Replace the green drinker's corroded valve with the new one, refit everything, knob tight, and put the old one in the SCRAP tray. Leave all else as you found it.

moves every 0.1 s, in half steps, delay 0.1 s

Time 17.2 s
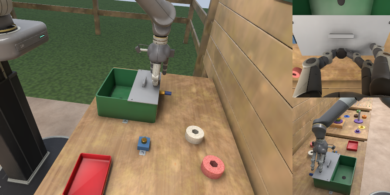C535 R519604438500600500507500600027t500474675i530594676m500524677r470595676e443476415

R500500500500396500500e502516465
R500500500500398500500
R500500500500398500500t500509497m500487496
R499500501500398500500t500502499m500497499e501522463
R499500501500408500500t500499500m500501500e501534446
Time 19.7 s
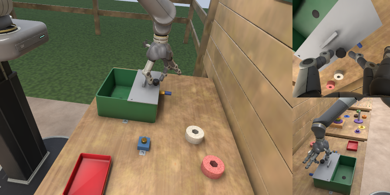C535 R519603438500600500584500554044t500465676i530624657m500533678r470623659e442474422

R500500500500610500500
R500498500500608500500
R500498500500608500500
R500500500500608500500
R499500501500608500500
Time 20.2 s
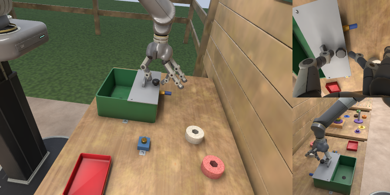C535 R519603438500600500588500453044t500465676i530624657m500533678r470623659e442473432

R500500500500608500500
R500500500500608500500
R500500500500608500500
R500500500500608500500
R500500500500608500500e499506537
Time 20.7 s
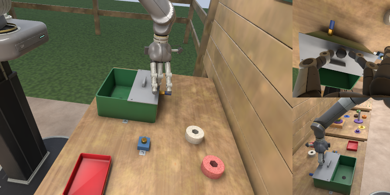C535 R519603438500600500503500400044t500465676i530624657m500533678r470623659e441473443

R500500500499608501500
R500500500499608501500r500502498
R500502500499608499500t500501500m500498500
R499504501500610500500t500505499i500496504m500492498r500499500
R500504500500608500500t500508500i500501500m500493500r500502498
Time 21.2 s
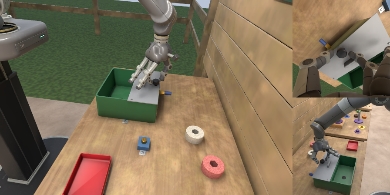C535 R519603438500600500415500448044t500465676i530624657m500533678r470622659e441476455

R501504499500608500500t500502500i500500501m500497500
R500504500500578500500t500508498i500498502m500488497r500502498
R500500500500534500500t500514495i500494505m500477491r500498502
Rt500520493i500493506m500470488r500494505
R501498499i500492506r500493505
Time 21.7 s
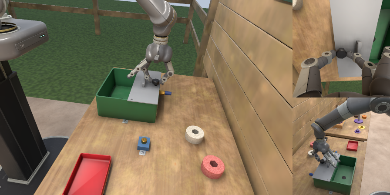C535 R519604438500600501403500524028t500473674i530622660m500525676r470619662e441481464

Rt500518494i500492506m500472489r500493505
R501498499499470499500i500492506r500494504
R500498500500424500500i500492505r500493504e501482466
R500498500500398500500i500492505r500493504
R501498499500390500500r500493504
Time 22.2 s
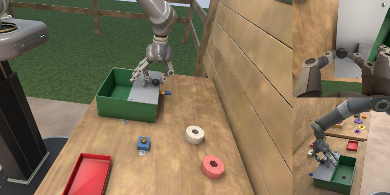C535 R519604438500600500400500497027t500474674i530610669m500524676r470609669e441479461

R500498500500390500500i500494504r500493504
R501498499500390500500
R501498499500390500500i500496502m500471488r500495502
R501498499501390499500i500499500
R501498499501392499500r500497501
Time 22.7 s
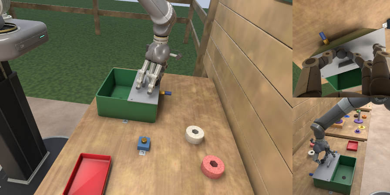C535 R519604438499600500454499411027t500474674i530601674m500524677r470600674e442475449

R501498499500390500500i500498500r500496501
R503498500500390500500
R503498500500390500500i500496502r500498501
R501498501501392499500i500496502e501496452
R501498501501392499500
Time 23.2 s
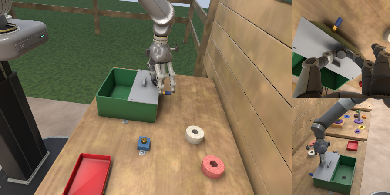C535 R519604438500600499555500416027t500474675i530598675m500524677r470594676e442473438

R501498501500390500500
R501498501500390500500
R501498501500390500500
R501498501500390500500
R501500501500390500500
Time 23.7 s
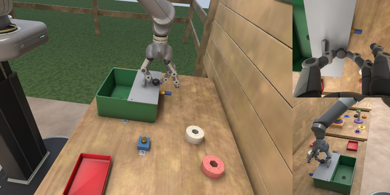C535 R519604438500600500600500506027t500474675i530595676m500524677r470595676e442473427

R501500501500390500500
R499500501500392500500
R499500501501394501500
R499500501501396501500
R499498501500396500500
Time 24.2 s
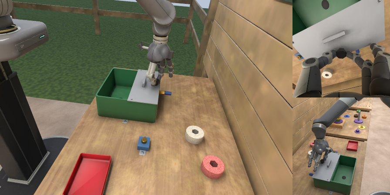C535 R519604438500600500545500589027t500474675i530595676m500524676r470595676e443475417

R499500501500396500500
R500500500500396500500m500473489
R500498500500396500500
R500498500500396500500
R499500501500396500500t500511497m500482494e503520459
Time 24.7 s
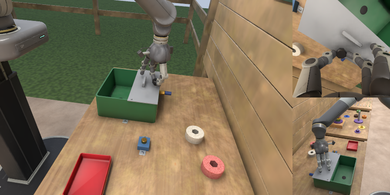C535 R519604438500600500448500586027t500474675i530595676m500524677r470595676e443478409

R499500501500394500500t500503499m500495499e503542431
R500500500500406500500t500499500m500501500e502554424
R500500500500448500500t500498500m500502500
R500500500500486500500t500497500m500503500
R499500501500498500500t500495500i500504498m500504500r500504498
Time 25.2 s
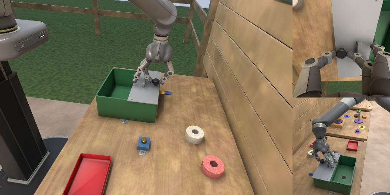C535 R519604438500600500402500519031t500472675i530595676m500526677r470595676e444487395

Rt500494500i500516491m500505500r500516492
Ri500517491r500517491
R500500500500516500500t500497501i500516490m500503501r500516490
R499500501500556500500i500515489r500514490e499466545
R500498500500594500500i500512490r500513490e498442585
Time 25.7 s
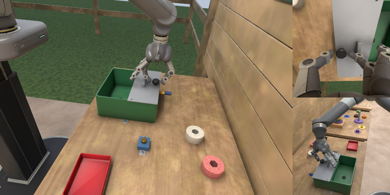C535 R519604438500600500403500522042t500466675i530612667m500532677r470611668e444487395

R501492501500606500500i500509493e495452573
R503492500500606500500i500505496r500504496
R502496496500604500500r500502498
R500500497500604500500r500502498
R499500501500604500500r500504496
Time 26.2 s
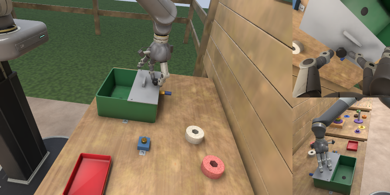C535 R519603438500600500463500593044t500465676i530625657m500533678r470622660e443477411

R499500501500604500500
R500500500500604500500
R500500500500604500500r500504496
R500498500500606500500
R500500500500608500500
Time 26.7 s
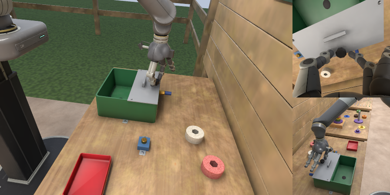C535 R519603438500600500559500581044t500465676i530625657m500533678r470622660e442474420

R500500500500610500500
R500500500500610500500
R500498500500608500500
R499498499500608500500
R500500500500610500500
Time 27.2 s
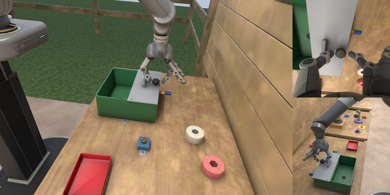C535 R519603438500600500599500489044t500465676i530625657m500533678r470622660e442473430

R500500500500610500500
R499500501500608500500
R499500501500608500500
R500500500500610500500
R501500499500610500500
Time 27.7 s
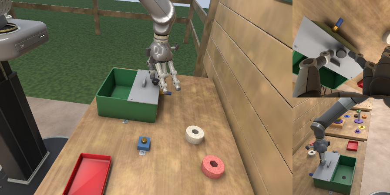C535 R519603438500600500539500408044t500465676i530625657m500533678r470622660e442473441

R500500500500610500500
R499500499500608500500
R500500500500608500500e498510538
R500500500500610500500t500501500m500499500r500503497
R500502500499610501500t500503499i500499501m500495499r500502498
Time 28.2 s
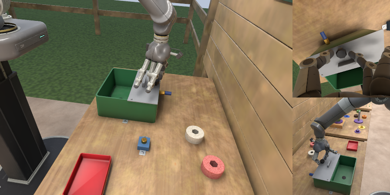C535 R519603438500600501438500421044t500465676i530625657m500533678r470622660e441475452

R500504500499608501500t500502500i500500499m500498500r500503497
R500504500500608500500t500505500m500495500
R499504499500606500500i500501499m500496500
R500502500500572500500t500505500m500495500
R501502501499526499500t500505500m500495500
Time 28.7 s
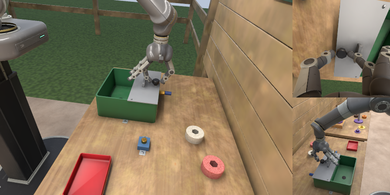C535 R519604438500600501401500514035t500469676i530621660m500528678r470620661e440481464

R500500500t500505500m500501500
Rt500504499i500501499m500491498r500503497
R500500500500496500500t500509497i500497502m500482494r500499500
R500500500500462500500t500514495i500493506m500475491r500496504
R500500500500418500500t500512495i500492506m500477491r500494505e504480460
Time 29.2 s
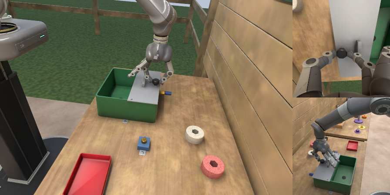C535 R519604438500600500403500525029t500474676i530621660m500526678r470619662e440482466

R501500499500394500500t500514495i500494505m500478492r500494504
R501498499500390500500t500513496i500494504r500494504
R501498499500388500500i500493504r500495504
R501498499500388500500i500494504r500493504
R501498499500390500500i500494504
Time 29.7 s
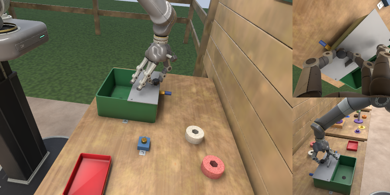C535 R519604438500600500423500436027t500474675i530609669m500525678r470610669e441477455

R501500499500390500500i500493504m500479493
R501500499500390500500t500512496i500497502r500495503
R501498499500390500500r500495503
R501500499501390499500i500499500m500480493
R503500500501390499500i500500499r500498501
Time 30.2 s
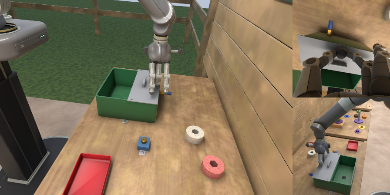C535 R519604438499600499518499402027t500474675i530603673m500525678r470601674e442474444

R503498500500390500500t500511496i500499500m500481493
R503500500500390500500i500497501r500499500
R503500500500390500500i500495503
R503498500500390500500
R501500501500390500500t500513496i500496502m500480493r500497501
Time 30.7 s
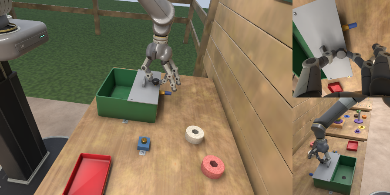C535 R519604438500600500595500468027t500473675i530599674m500524678r470598675e442473432

R501500501500390500500t500514496i500499500
R501500501500388500500
R500500500500388500500t500513496i500499500r500498501
R500500500501392501500
R500500500501396501500i500498501m500482494
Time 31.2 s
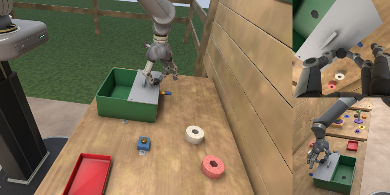C535 R519604438501600500573500568027t500473675i530596676m500524678r470596676e442474422

R500500500500396500500
R500500500500394500500
R500500500500394500500
R500500500500396500500
R500500500500398500500t500511496m500483494
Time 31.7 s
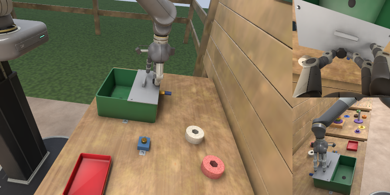C535 R519603438500600500480500598027t500474675i530595676m500524678r470594677e443476413

R500500500500398500500
R500500500500398500500t500507498m500490497e501522455
R499502501500394500500t500501500m500498500e503544425
R500500500500408500500t500499500m500501500e502552424
R500500500500450500500t500497500m500502500
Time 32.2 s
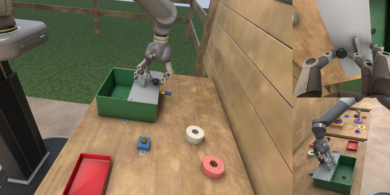C535 R519603438500600500407500537028t500473676i530595677m500525678r470594677e444483401

Rt500496500m500503500
R499500501t500493500i500506497m500506500r500506497
Ri500517491r500517491
Ri500520488r500523486
R500500500500504500500i500519487r500521486
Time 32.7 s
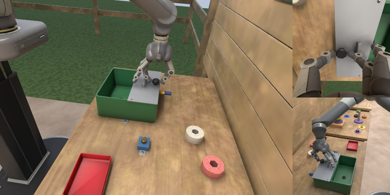C535 R519603438500600500401500515041t500467676i530600674m500531679r470600674e444486396

R500498500500534500500i500514490r500514490e500488514
R500498500500572500500i500510492r500508493e497466541
R499496501500592500500i500506495r500505496
R500494503500598500500i500502498
R499496499500600500500i500505496
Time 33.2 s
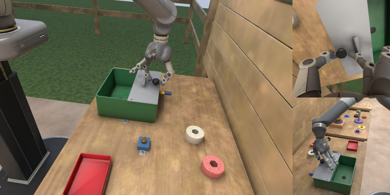C535 R519603438500600500418500558044t500465676i530621660m500533679r470623659e443482402

R500498497500600500500
R500500500500602500500i500503497
R501500501500604500500
R500500500500604500500t500501500m500496499
R499502499500604500500t500505499i500495504m500491498r500497502
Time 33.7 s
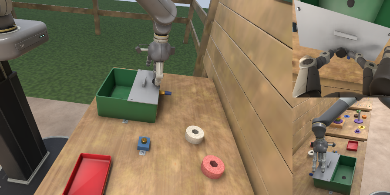C535 R519603438500600500503500600044t500465676i530624657m500533679r470625657e443477409

R500502500500604500500t500506500i500501500m500494500r500500499
R500502500500604500500t500504500m500496500r500501499
R500502500500584500500t500504501m500496501
R499502501500542500500t500503500i500501499m500495499r500501500
Rt500511497i500495504m500483494r500494505
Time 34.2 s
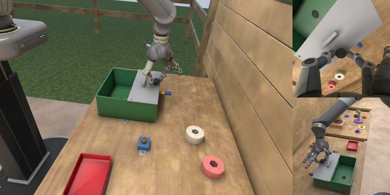C535 R519603438500600500583500556032t500470676i530624657m500526678r470625657e443475417

R499500499500500500500t500518494i500493506m500473489r500493506
Rt500518494i500492506r500490508
R500498500500478500500i500492506r500493505
R500498500500436500500t500515495i500492506m500476491r500495504
R500498500500406500500t500514495i500492505m500478492r500498501
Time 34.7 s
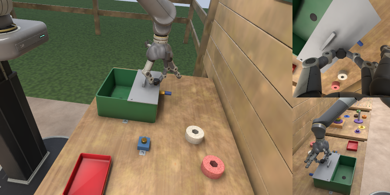C535 R519603438500600500582500557027t500473675i530616664m500523677r470611668e443475417

R500498500500396500500i500492505
R500496500500396500500i500492505
R501494499500398500500i500492505m500479492r500496503
R501494499500398500500t500513496i500492504r500494504
R501492499500398500500i500491504r500495503e497516462
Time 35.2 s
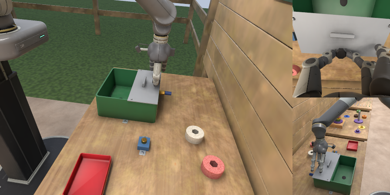C535 R519603438500600500501500600027t500473675i530604671m500523678r470608670e443478410

R501492499500400500500i500493504m500480493r500501499e497516462
R499498499500430500500r500501499
R499500501500472500500r500499500
hold
R500500500r500496502
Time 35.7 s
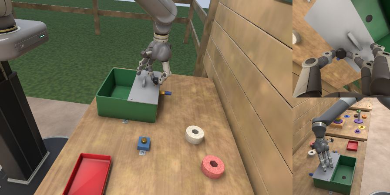C535 R519602438500600500435500576027t500473675i530595676m500523678r470604672e443480403

Rt500512496r500495502
R504492496500504500500
R512480489500510500500r500496502
R525482477500524500500r500496502
R539494466500536500500
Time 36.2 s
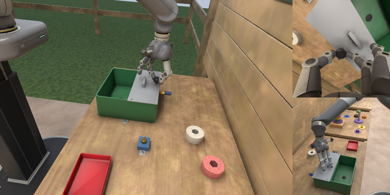C535 R520600437500600500438500578027t500473675i530595677m500523678r470598675e443480403

R555506453500550500500
R570512440500562500500
R572522437500568500500
R571534438499570499500
R558548451499568499500
